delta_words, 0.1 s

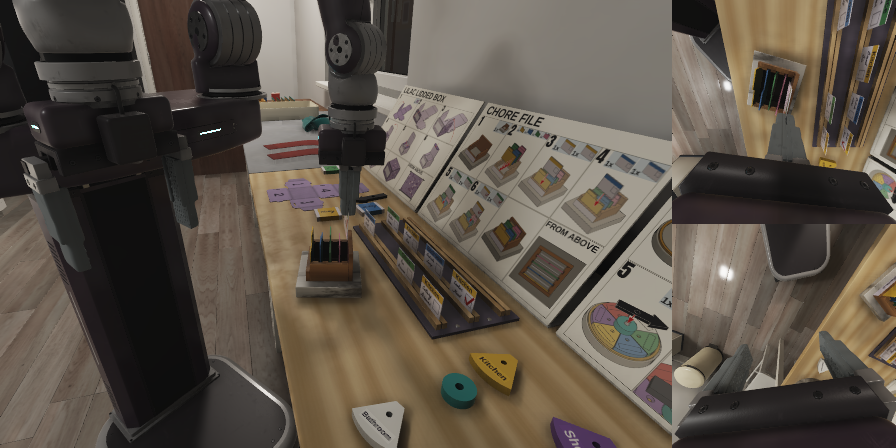R -193 161 309, 0 100 0, 62 0 79, 94. L 19 227 529, -3 100 0, 100 3 7, 0. Base. Camera 1140, 0 44 90, 100 0 0

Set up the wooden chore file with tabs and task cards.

R right 0 L down 9 near 1 open 1 B500500500
